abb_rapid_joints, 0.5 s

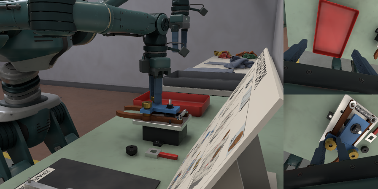R joints 89 10 -93 83 -90 87 -149, 465 19 105, 0 0 -100, 67 -74 0, 27. L joints -40 132 40 99 120 -78 34, 458 299 231, 0 0 -100, 0 -100 0, 110. Torso joints 424. Base. Camera 727 -672 294, -40 89 -24, 91 40 -2
T_ROB_R: MoveAbsJ [89.5,9.7,-93.4,82.7,-89.9,86.7,-149.3], vmax, fine, tool0;
T_ROB_R: g_MoveTo 26.7;
T_ROB_L: MoveAbsJ [-40.3,132.3,40.4,98.9,119.8,-78.1,33.9], vmax, fine, tool0;
T_ROB_L: g_MoveTo 110.0;
Set_torso [423.5];
Set_base [0.0,0.0,0.0];

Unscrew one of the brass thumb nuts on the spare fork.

T_ROB_R: MoveAbsJ [89.3,9.9,-93.1,82.7,-89.8,86.6,-119.3], vmax, fine, tool0;
T_ROB_R: g_MoveTo 41.7;
Set_base [-0.1,-0.2,0.0];
